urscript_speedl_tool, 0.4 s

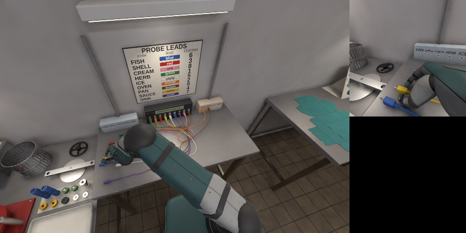R -417 797 377, -64 75 -18, -28 0 96, 13, tips 16 27 124, 16 66 125, 7 44 74. Base. Head 0 48. Camera 1661, 0 74 67, 100 0 0

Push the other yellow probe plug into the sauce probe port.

speedl(in_tool([0.001, -0.001, 0.010, 0.01, 0.01, -0.01]), a=5)
rq_move(235)
set_thumb([-0.001, 0.008, -0.001])
set_index([-0.002, -0.009, 0.000])
set_middle([0.000, 0.000, 0.000])
set_base([0.000, 0.000, -0.002])
set_head([0.00, 0.00])
